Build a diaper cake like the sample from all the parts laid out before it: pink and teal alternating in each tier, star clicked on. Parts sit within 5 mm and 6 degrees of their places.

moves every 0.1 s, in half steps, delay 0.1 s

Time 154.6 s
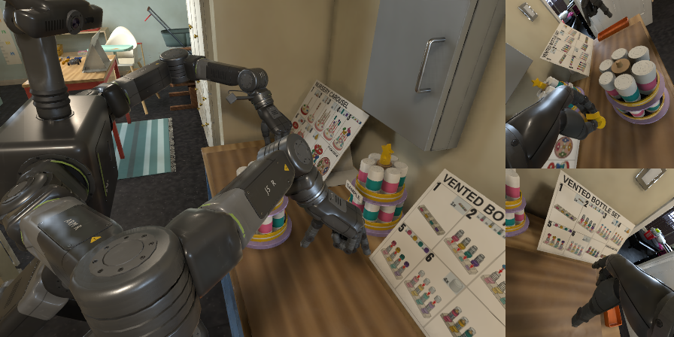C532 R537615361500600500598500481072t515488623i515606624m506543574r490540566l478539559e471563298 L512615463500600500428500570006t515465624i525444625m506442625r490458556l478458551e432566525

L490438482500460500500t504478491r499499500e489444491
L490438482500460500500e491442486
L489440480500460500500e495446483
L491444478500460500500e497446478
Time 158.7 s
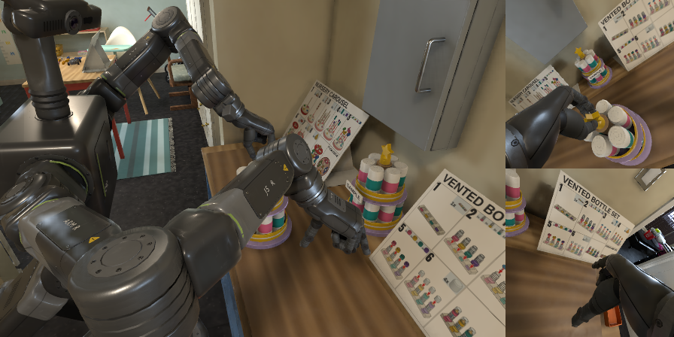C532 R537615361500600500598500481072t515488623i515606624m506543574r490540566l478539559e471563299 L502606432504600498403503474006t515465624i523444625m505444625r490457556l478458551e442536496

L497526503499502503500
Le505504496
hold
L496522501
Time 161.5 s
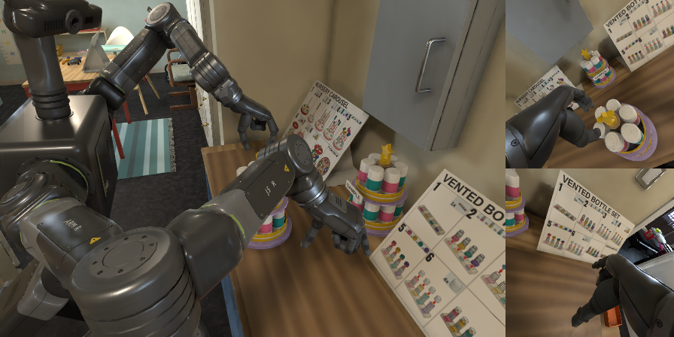C532 R537615361500600500598500481072t515488623i515606624m506543574r490540566l478539559e471563299 L499598443502600498403502475052t515487624i523419625m506419625r490460564l478461558e432534507

L470512617501500502500t501516501i500482500m500482500r500500502e433534586
L470510617503500501500t501517499i500487500m500483500e427536582
L471512614503500501500e425540574
L472510610503500501500t500506498i500495499
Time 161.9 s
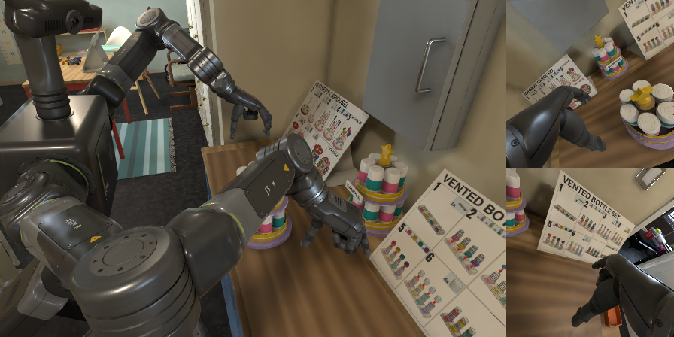C532 R537615361500600500598500481072t515488623i515606624m506543574r490540566l478539559e471563298 L493601465501600499403501475096t515508624i524398625m507397626r490460566l479461559e418541523

L474510603
L479506580
L486506555503498501500
L491502526
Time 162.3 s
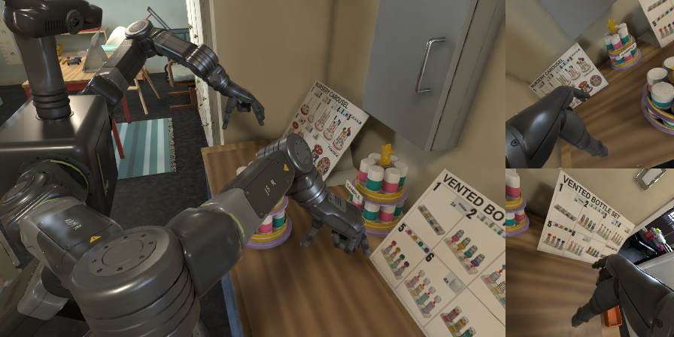C532 R537615362500600500598500481072t515488623i515606624m506543574r490540566l478539559e471563298 L489603484501600499403501475096t515512623i524395625m507394626r490460566l479461559e406549532

L496500508501500502500
hold
hold
hold
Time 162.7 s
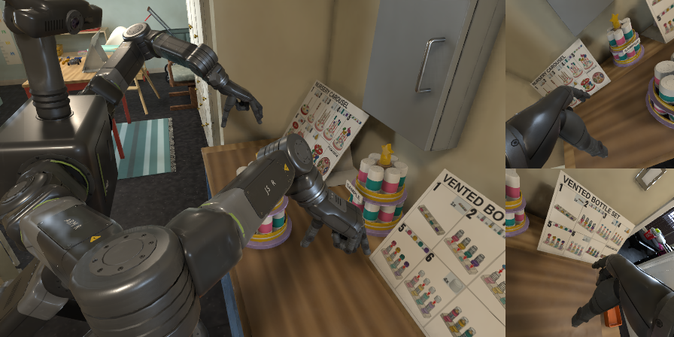C532 R537615361500600500598500481072t515488623i515606624m506543574r490540566l478539559e471563298 L488603486500600500403500474096t515512623i524395625m507394626r490460566l479461559e405550533

hold
hold
hold
L499496498
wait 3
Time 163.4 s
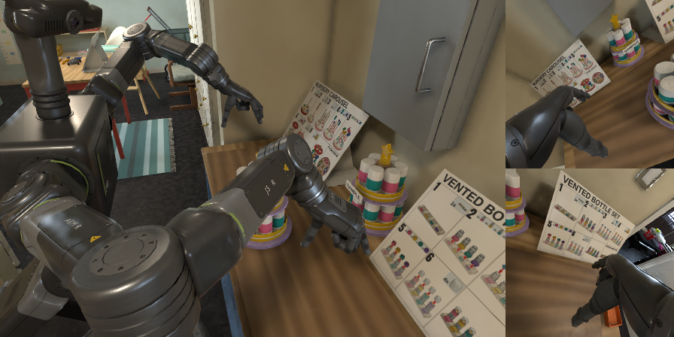C532 R537615361500600500598500481072t515488623i515606624m506543574r490540566l478539559e471563298 L489603485500600500403500474096t515512623i524395625m507394626r490460566l479461559e405549533

hold
hold
hold
hold
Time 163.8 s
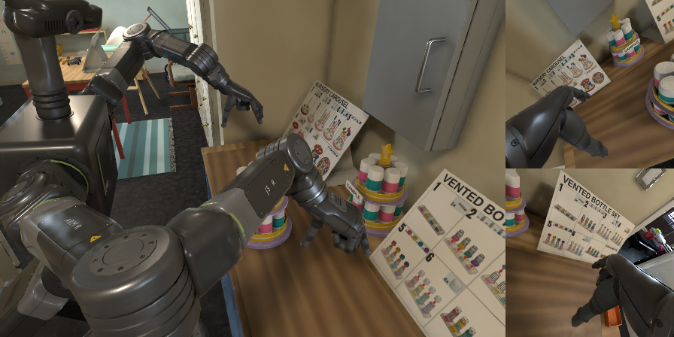C532 R537615361500600500598500481072t515488623i515606624m506543574r490540566l478539559e471563298 L489603485500600500403500474096t515512623i524395625m507394626r490460566l479461559e405549533

hold
hold
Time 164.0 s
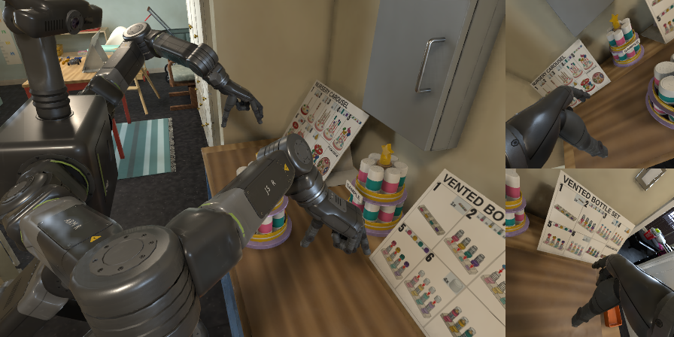C532 R537615361500600500598500481072t515488623i515606624m506543574r490540566l478539559e471563298 L489603485500600500403500474096t515512623i524395625m507394626r490460566l479461559e405549533

hold
hold
hold
hold
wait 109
done
